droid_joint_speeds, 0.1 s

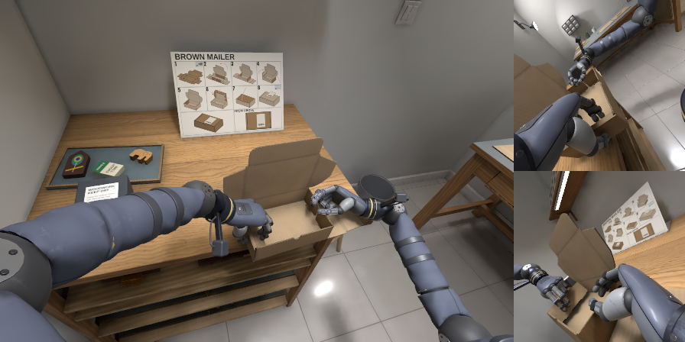R joints 22 14 3 76 98 -71 -7, 576 -133 893, -17 97 -18, 95 21 21, 12, tips 21 35 123, 23 63 125, 7 61 125, -10 41 65, -21 39 59. L joints 105 30 -133 88 -17 32 98, 540 69 872, 1 -13 -99, -6 99 -13, 29, tips 15 -26 123, 23 -71 125, 6 -71 124, -10 -40 64, -21 -40 57. Torso joints 653. Base. Camera 236 213 1437, 66 -28 -70, -28 -95 11

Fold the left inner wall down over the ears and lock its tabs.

[0.00, 0.00, 0.00, 0.00, 0.00, 0.00, 0.00, 0.83, 0.000, 0.000, 0.000, 0.000, 0.000, 0.000, 0.000, 0.000, 0.000, 0.000, 0.000, 0.000, 0.000, 0.000, 0.000, -0.41, 0.36, 0.44, -0.04, 0.17, 0.12, -0.48, 0.87, -0.002, -0.016, 0.004, 0.000, 0.000, 0.000, 0.000, 0.000, 0.000, 0.000, 0.000, 0.000, 0.000, 0.000, 0.000, 0.001, 0.000, 0.000, 0.00]
